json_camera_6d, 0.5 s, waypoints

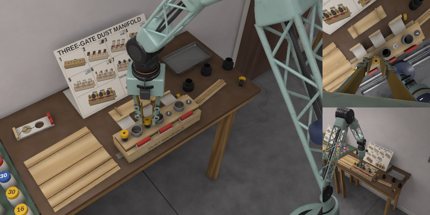R -51 38 1246, -1 64 77, 100 5 -3, 33. Camera 1117, 1 -64 -77
{"arm": {"position": [-0.051, 0.038, 1.246], "rotation": [0.059, -0.765, 0.641, 0.998, 0.054, -0.028], "gripper": 0.033}}

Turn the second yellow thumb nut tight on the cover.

{"arm": {"position": [-0.051, 0.038, 1.246], "rotation": [0.222, -0.746, 0.628, 0.975, 0.179, -0.133], "gripper": 0.033}}
